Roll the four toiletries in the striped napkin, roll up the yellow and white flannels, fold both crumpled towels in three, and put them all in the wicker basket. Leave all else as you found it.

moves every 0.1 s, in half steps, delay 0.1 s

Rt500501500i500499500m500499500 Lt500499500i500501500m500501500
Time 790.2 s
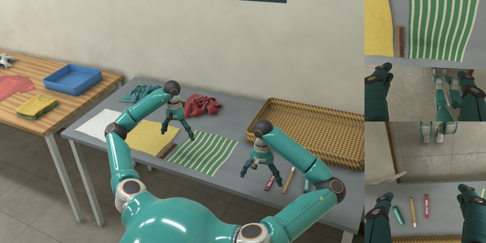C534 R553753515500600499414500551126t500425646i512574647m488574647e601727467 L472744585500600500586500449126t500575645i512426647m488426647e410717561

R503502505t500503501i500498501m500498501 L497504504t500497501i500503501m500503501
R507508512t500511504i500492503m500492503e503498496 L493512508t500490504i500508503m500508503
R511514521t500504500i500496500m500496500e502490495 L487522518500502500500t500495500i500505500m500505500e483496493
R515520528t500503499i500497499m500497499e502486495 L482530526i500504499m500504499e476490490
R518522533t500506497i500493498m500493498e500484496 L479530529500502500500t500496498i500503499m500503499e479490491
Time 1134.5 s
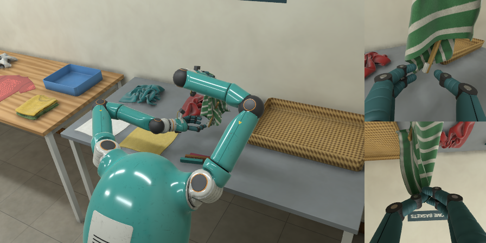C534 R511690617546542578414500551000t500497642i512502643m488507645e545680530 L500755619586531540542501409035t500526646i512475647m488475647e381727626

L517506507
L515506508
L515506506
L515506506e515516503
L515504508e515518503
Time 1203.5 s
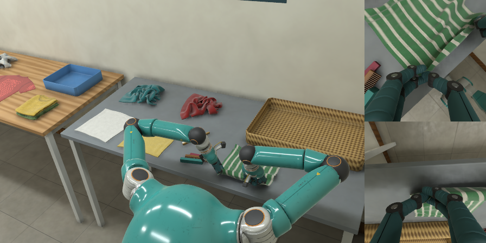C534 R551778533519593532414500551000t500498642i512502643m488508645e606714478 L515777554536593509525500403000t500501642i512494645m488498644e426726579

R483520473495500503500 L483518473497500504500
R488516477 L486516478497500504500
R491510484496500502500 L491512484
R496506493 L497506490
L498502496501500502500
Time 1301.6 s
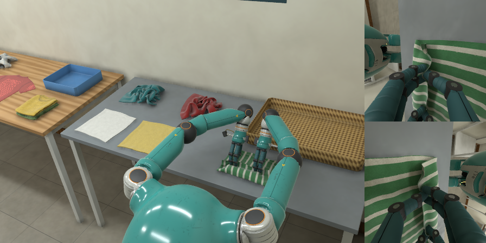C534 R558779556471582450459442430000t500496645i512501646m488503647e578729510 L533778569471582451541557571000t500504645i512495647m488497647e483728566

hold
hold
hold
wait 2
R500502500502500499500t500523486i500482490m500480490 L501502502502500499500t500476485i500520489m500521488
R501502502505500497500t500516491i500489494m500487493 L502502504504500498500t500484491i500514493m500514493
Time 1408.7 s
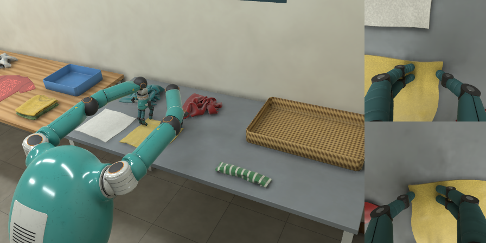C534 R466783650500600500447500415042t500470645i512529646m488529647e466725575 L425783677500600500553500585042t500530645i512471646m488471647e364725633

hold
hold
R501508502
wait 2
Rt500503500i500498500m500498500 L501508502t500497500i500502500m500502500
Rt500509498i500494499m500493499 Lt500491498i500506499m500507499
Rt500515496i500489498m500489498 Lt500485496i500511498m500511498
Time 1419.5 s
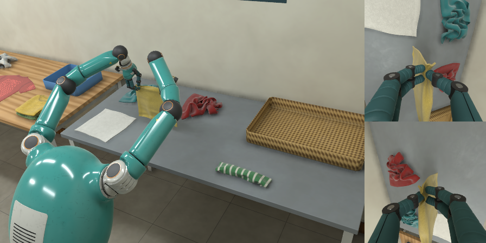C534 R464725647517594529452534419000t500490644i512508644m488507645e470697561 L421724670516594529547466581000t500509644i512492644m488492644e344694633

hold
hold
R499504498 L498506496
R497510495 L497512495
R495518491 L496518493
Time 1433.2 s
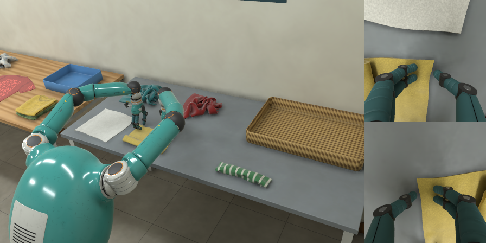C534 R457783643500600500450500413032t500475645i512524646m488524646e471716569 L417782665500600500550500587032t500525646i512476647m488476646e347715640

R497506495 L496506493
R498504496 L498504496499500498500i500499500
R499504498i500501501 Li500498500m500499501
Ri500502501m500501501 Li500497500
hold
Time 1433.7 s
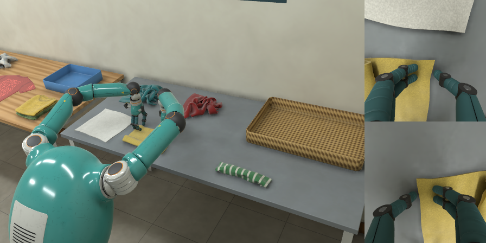C534 R457783642500600500450500413031t500475645i512522646m488523646e472716568 L417783664501600500550500587031t500525646i512477646m488477647e346714641

Ri500502501 Lt500499500i500498501
R500504500t500504499i500498500m500498500 L500506500t500495499i500502500m500503500
R500506500t500502500i500500501m500499500 Lt500498500i500501501m500501500
Rt500505499i500498500m500497499 L500506500t500495498i500503499m500504499
R501506502t500499501i500501501m500500501 L500508500t500492497i500506498m500507498
R501508502m500501501 Lt500493498i500505499
Rt500498501i500502501 Lt500496499i500503500m500504499
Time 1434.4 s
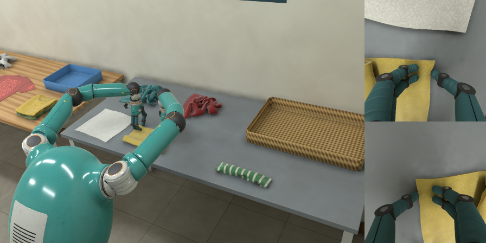C534 R457784642500600500450500413026t500478645i512521646m488521646e472716568 L416783664500600499550500587020t500518643i512481645m488482645e346715641

L501506502t500500501m500501501
Li500500501
Ri500502501 L501508502t500502501i500499501m500499501
Rt500501500 Lt500502501
Rt500505499i500498500m500497500 Lt500502501i500499501m500498501
Rt500504500i500498501 Li500500501
Rt500506498i500496499m500495499 L501506502t500497499m500501500
Rt500514495i500489497m500488497 Lt500490497i500505499m500506499
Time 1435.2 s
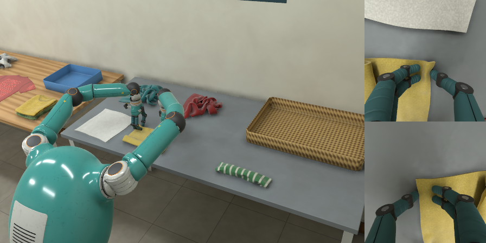C534 R457784642500600500450500413023t500480645i512520646m488520646e472716568 L416783664501600500550500587019t500518645i512482645m488484645e346715641

Rt500521490i500483494m500483494 L501508502t500486495i500509498m500509498
Rt500519491i500485495m500485494 Lt500486495i500511497m500511497
Rt500511496m500490497 Lt500488495i500510497m500511496
R501504502t500505499i500495500m500495499 Lt500494498i500506499m500506498
R503506501501502502500t500502501i500498501m500497500 Lt500498500i500502500m500503500
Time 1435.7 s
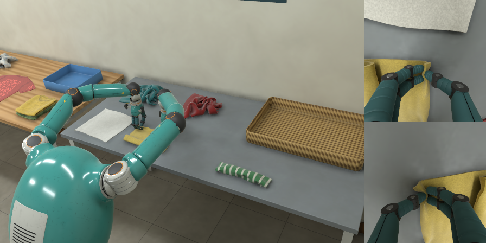C534 R457784642500600500450500413000t500493641i512510643m488510644e472716568 L416783664501600500550500587000t500507641i512490643m488491644e346715641

Rt500499501i500499501m500499500 L501508502t500501501i500500501m500501501
R501508502500500500500t500498502i500500501m500500501 Lt500502501i500499501m500500501
R501508502t500497502i500501501 Lt500503502i500498502m500499501
Rt500496502i500502501m500501501 Lt500503502i500497502m500498501
Rm500502501
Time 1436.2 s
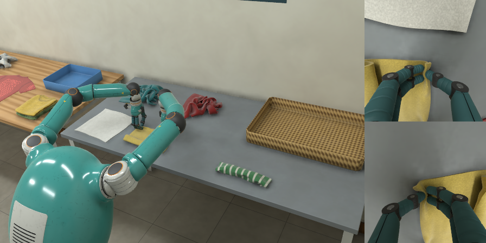C534 R457784642500600500449500414003t500490643i512510644m488510645e472716568 L416783664501600500550500587003t500510644i512490644m488491645e346715641

Rt500497501i500503502 L500508500t500502501m500497501
Rt500498502i500502503m500502502 Lt500502501i500499502m500498502
R501506502t500502499i500501501m500500501 Lt500498499i500499501m500500501
Rt500509496i500496499m500495499 Lt500492497i500503499m500503499
Rt500513494i500493497m500492497 Lt500488495i500505498m500506498
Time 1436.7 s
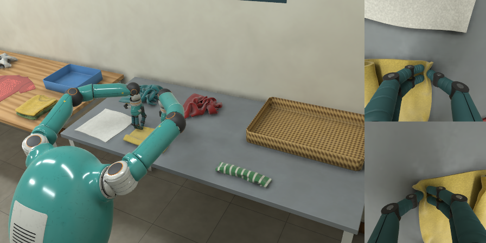C534 R457784642500600500449500414003t500490644i512510645m488510645e472716568 L416783664501600500550500587002t500510644i512490644m488491645e346715641

Rt500512495i500492498m500491497 L501508502t500488495i500507498m500507497
Rt500516492i500488496m500487495 Lt500483491i500511496m500512495
Rt500518491i500487495m500486494 Lt500482490i500513495m500513494
R501508502t500519490i500486494m500485493 Lt500481489i500514494m500514493
Lm500514494
Rt500519489 L501508502
hold
Lt500481489
hold
hold
L501510502
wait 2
R502500499 L500502500501502502500
R500492496 L498494496
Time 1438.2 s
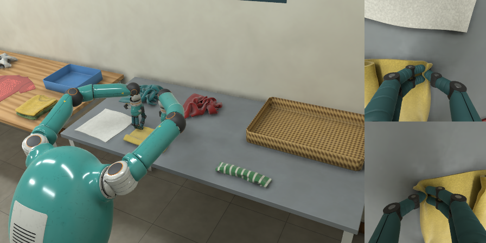C534 R457784642500600500450500414000t500493643i512508644m488508645e472716568 L416783664501600500550500587000t500507643i512492644m488493644e346715641

R496482493 L496482493
R493470488502500499500 L492470489502500499500m500514493
R491466484504500498500 L490464485505500497500i500514494
R490466482505500497500 L491466484507500496500
R490468482506500494500 L491468484507500496500
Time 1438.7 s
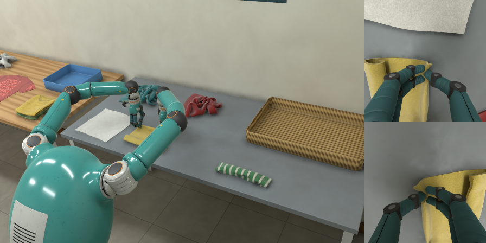C534 R455778639501600502450502414000t500493643i512508644m488508645e475712564 L415777661501600503551497586000t500506643i512492644m488493644e341709641

R490470482506500494500 L490470482505500497500
R490472481505500497500e509474479 L487472480505500497500
R486474478504500498500e508474477 L488474477505500497500
R485474476505500497500 L488474477505500497500
R487476475505500497500 L487476475505500497500
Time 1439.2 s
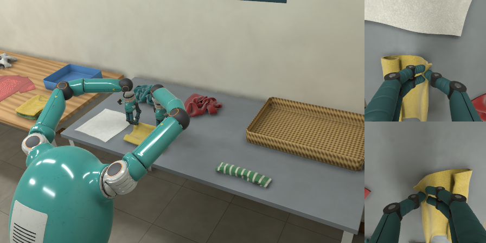C534 R452770634505600507450509414000t500493643i512508644m488508645e478705558 L412769656504600508551490586000t500506643i512492644m488493644e335703640

R486476474505500497500 L484476475505500497500
R485480472504500498500m500485493 L484480475505500497500
R483482473505500497500 L485482472505500497500
R485486472505500497500 L484486470505500497500
R483488468505500497500 L483488468505500497500
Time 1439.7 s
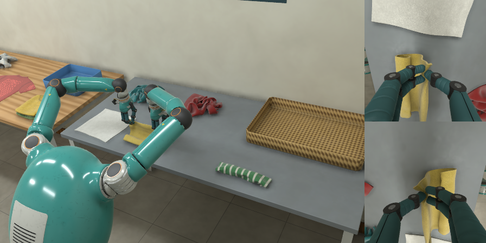C534 R448764627508599513450515415000t500493643i512508644m488508645e481701552 L408763649507599514550484585000t500506643i512492644m488493644e328698639

R483490468505500497500e506482478 L481490469505500497500
R481492469507500496500 L481492469505500497500
R481496469506500494500 L481494469506500494500m500514494
R482502467504500495500 L483500468507500496500e478486494
R482506467505500497500 L483506468505500497500e483486493
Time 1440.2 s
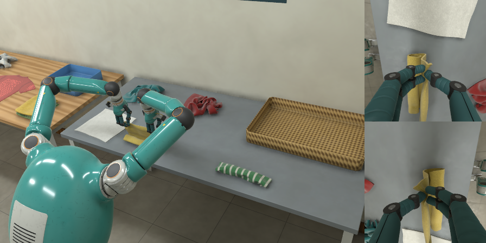C534 R443762619511598519451522416000t500493643i512508644m488508645e482697547 L403761641512597520549477584000t500506643i512492644m488493644e322695638

R483510468507500496500 L483512468505500497500
R484514470507500496500 L481514469507500496500
R482516471505500497500 L482516471507500496500
R482518471505500497500 L484518470505500497500
R485520472507500496500 L485520472505500497500
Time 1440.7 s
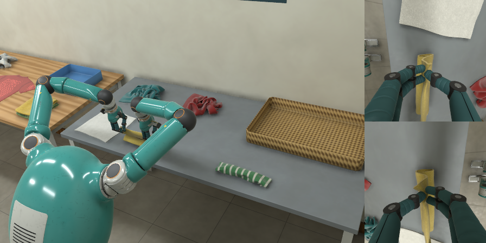C534 R439765610514596525452529417000t500493643i512508644m488508645e484697544 L398765633515595526548470582000t500506643i512493644m488493644e319694638

R487524475507500496500e500496496 L485522476507500496500
R488528477507500496500 L486526478507500496500
R489528479507500496500 L487528480507500496500
R491524484 L491524484505500497500
R494516489504500498500 L494518489504502498500
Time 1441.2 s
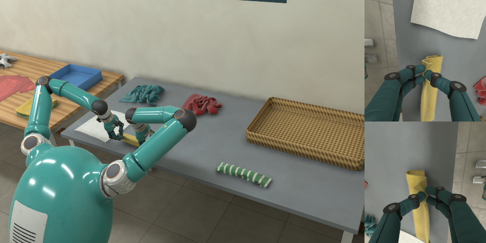C534 R435772604518593531453536419000t500493643i512508644m488508645e484698543 L394771627518593532547463580000t500507643i512493644m488493644e319695638

R497508495 L496510493
hold
L500500500
R500500500
hold
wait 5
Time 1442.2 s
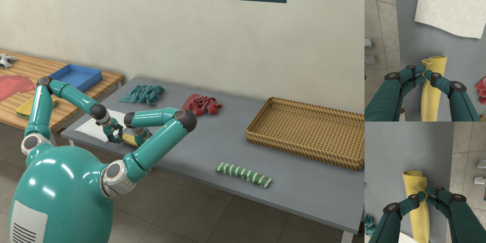C534 R435773603518593532453537420000t500493643i512508644m488508644e484698544 L394773626519593533548462579000t500507643i512493644m488494644e319695638

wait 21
R499504498 L499502498500498500500
R498506496 L498506496
R495510496499500498500 L497510495
R494514494 L497512495e504498500
R494516494498502501500 L497514495497498499500
R497516495496502502500 L499514494496498500500
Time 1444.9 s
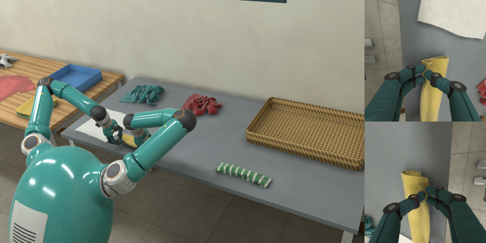C534 R434776602519593532453537420000t500493643i512508644m488508644e484699545 L393775625519593533547463580000t500507643i512493644m488494644e320695639

R498512496496500502500 L498514496495500503500
R499508498496500502500 L499510498
R499504498 L500504500498500501500m500514493
hold
L500500500
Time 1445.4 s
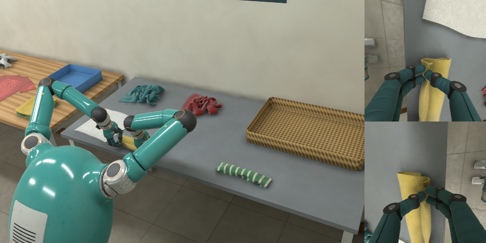C534 R433778601518594529452534419000t500493643i512508644m488508645e484700546 L393777624517594530547466581000t500507643i512493644m488494644e320697639

hold
hold
R500500500496498502500t500517490i500487494m500486494 L499500498496500502500t500484491i500511495m500511495
R499500498493498504500t500516492i500489495m500487495 L499498498493500504500t500487493i500509497m500509496
R499498498489500508500t500514493i500490496m500489496 L499498498488500507500t500489494i500507497m500508497
R498498496485500510500t500505498i500496499m500496499 L497500495484500509500t500496498i500502500m500502500
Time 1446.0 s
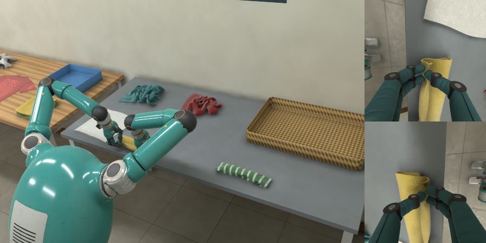C534 R433778601515596525452529417000t500492643i512508645m488508645e484700546 L393777623515596525548471583000t500507643i512492644m488493644e320697639

R498498496482500512500t500493501i500506501m500506501 L497500495482502510500t500508502i500493502m500492502
R497498495481500510500t500493502i500505502m500505502 L497498495483502511500t500508502i500494502m500493502
R498496496484500509500t500486502i500512502m500513502 L497496495483500511500t500515502i500487502m500486502
R498496496486500508500t500492501i500506501m500506501 L497496495484500509500t500508501i500494501m500494501
R498496496486500508500t500491500i500509500m500509500 L498498496486500508500t500508500i500492500m500492500
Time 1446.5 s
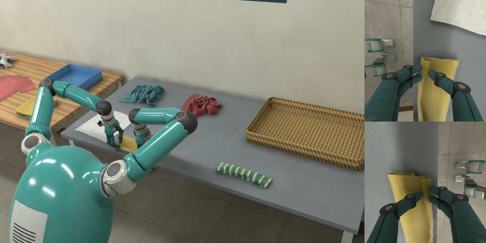C534 R432777599506599510450511414020t500481645i512517647m488518647e485702546 L392777621506599510550489586020t500520646i512482647m488482647e320699640

R497498495486500508500t500497500i500503500m500502500 L498498496486500508500t500502500i500498500m500498500
R498498496489500508500t500494500i500507500m500507500 L498496496488500507500t500506500i500493500m500493500
R499498498492500507500m500505500e498498501 L498496496491500505500i500495500m500495500e504496498
R499498498495500503500 L499498498495500503500
hold
